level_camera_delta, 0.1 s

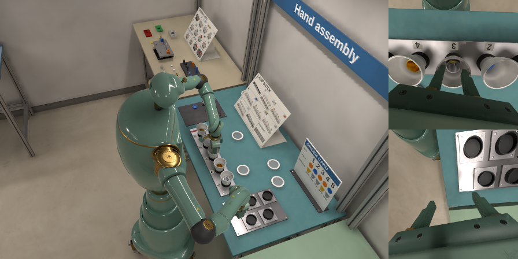R 213 1393 715, -1 100 0, 89 1 45, 85. L 139 1465 1193, 1 100 0, -14 0 99, 37. Base. Camera 1547, 1 73 68, 100 -2 0

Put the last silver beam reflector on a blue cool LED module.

L500495500500500500512 B500500500
